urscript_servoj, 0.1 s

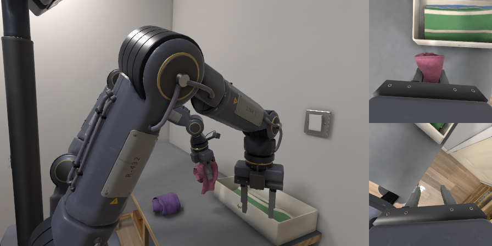R joints -10 21 -1 92 -22 67 -22, 482 -204 942, 8 0 -100, 64 -77 5, 52. L joints -19 31 -5 93 -29 46 27, 551 133 897, 32 0 -95, -5 -100 -1, 28. Torso joints 408. Base. Camera 79 -566 1231, 45 88 -14, 89 -45 4
servoj([-0.1797, 0.3640, -0.0134, 1.6088, -0.3882, 1.1689, -0.3858]) # right
rq_move(134) # right
servoj([-0.3322, 0.5393, -0.0903, 1.6173, -0.5048, 0.8075, 0.4737]) # left
rq_move(190) # left
set_torso([0.408])
set_base([0.000, 0.000, 0.0000])

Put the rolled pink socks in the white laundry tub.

servoj([-0.3624, 0.5881, -0.0869, 1.5432, -0.5047, 0.8350, 0.4970]) # left
rq_move(191) # left
set_base([0.000, 0.000, -0.0002])
